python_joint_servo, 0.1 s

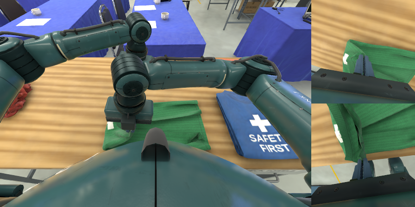R joints 78 5 -81 115 79 -94 107, 285 78 961, 0 15 -99, 1 -99 -15, 4. L joints 87 20 -85 86 83 -103 65, 485 85 965, -1 17 -98, -1 -98 -17, 4. Torso joints 395. Base. Head 0 52. Camera 105 0 1315, 62 0 -79, 0 -100 0
right.servo_j([1.356, 0.096, -1.414, 2.005, 1.385, -1.637, 1.863])
right.gripper.move(0.004)
left.servo_j([1.512, 0.347, -1.489, 1.510, 1.449, -1.793, 1.139])
left.gripper.move(0.004)
torso.move(0.395)
base.move(0.000, 0.000, 0.000)
head.move(0.001, 0.907)

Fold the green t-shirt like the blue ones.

right.servo_j([1.357, 0.093, -1.415, 2.002, 1.385, -1.637, 1.862])
left.servo_j([1.511, 0.349, -1.489, 1.510, 1.449, -1.793, 1.137])
left.gripper.move(0.002)
base.move(0.001, -0.016, 0.000)
head.move(0.002, 0.907)
